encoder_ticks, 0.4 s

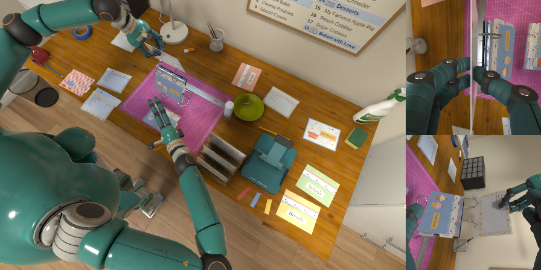R joints 32 86 -46 132 21 10 57, 394 -127 284, 44 88 -15, 17 8 98, 120, tips 0 -69 146, 12 68 147, -12 68 147. L joints 97 39 -63 77 83 -77 56, 599 15 334, 35 -26 -90, -93 1 -37, 0, tips 0 6 145, 12 -8 146, -12 -6 146. Torso joints 484. Base. Camera 218 -458 948, 28 20 -94, 55 -83 -1
2418,3023,1526,3544,2286,2162,2696,120,0,-69,146,12,68,147,-12,68,147,3155,2489,1330,2921,2992,1166,2680,0,0,6,145,12,-8,146,-12,-6,146,484,0,0,2048

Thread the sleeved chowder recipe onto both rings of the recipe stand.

2418,3022,1522,3541,2285,2164,2696,120,0,-69,145,12,68,147,-12,67,147,3151,2508,1318,2963,2996,1180,2707,0,0,-9,137,12,3,142,-12,10,138,484,0,0,2048
